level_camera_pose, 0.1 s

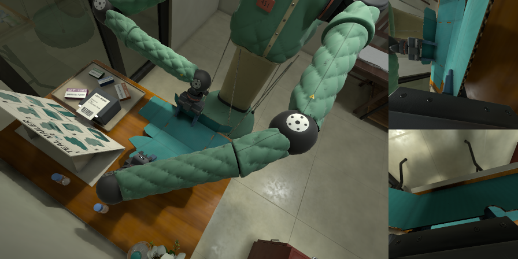R 53 797 457, -22 91 -35, 85 0 -53, 80. L -69 710 228, 40 67 62, -36 74 -57, 2. Base. Camera 1565, 11 89 45, 99 -12 0
R513699364478591465585500447080 L483677307540567562464574443002 B500500500

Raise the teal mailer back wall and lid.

R513702364478591465584500447080 L483677307540567562464574443000
